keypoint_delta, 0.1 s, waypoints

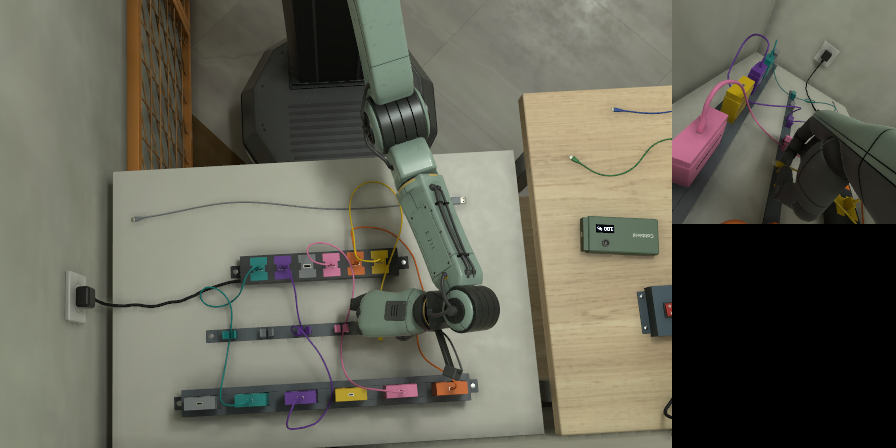R 85 1384 79, -2 100 -7, -99 -1 12, 0, tips 22 47 128, 25 65 130, 8 54 75, -15 62 117. Base. Camera 2269, 0 98 20, 100 0 0

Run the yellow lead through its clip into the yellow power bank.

R500499499t502508496i501493496m500500501r500502501 B501500500
